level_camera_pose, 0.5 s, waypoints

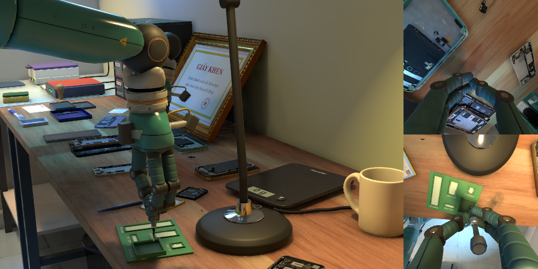R -81 308 792, 1 100 0, 57 0 -82, 4, tips 0 -10 145, 12 9 146, -12 13 146. L -137 353 1381, -20 95 -23, -34 -29 -90, 0, tips 0 6 145, 12 -4 146, -12 -3 146. Base. Camera 391, -1 25 97, 100 2 0
R480577448501600500557500418004t500500500i500500500m500500500 L466588595480595477466471410000t500500500i500500500m500500500 B500500500

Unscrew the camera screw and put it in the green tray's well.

R480581448501600500557500418000t500514493i500495498m500482492 Lt500498499i500502499m500502500
